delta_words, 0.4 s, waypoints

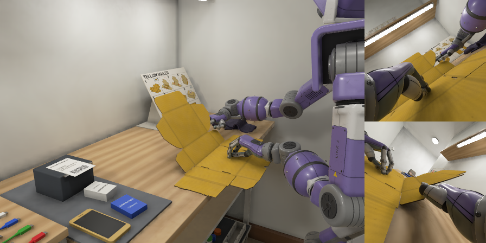R 119 429 1198, -40 82 -40, -58 -57 -58, 44, tips 55 89 74, 27 142 99, 4 154 102, -18 145 97. L 197 423 996, -55 70 45, 54 71 -45, 0, tips 12 -49 121, 22 -50 126, 3 -53 126, -13 -48 122. Base. Camera 1214, 0 28 96, 100 0 0

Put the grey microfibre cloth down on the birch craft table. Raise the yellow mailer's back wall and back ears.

R right 21 up 23 near 2 tipaway 9 ccw 13 tipright 7 open 1t499500501i502500499 L down 12 tipnear 1 tipright 1t503502501i499506498m501506498r501501500 B500500500
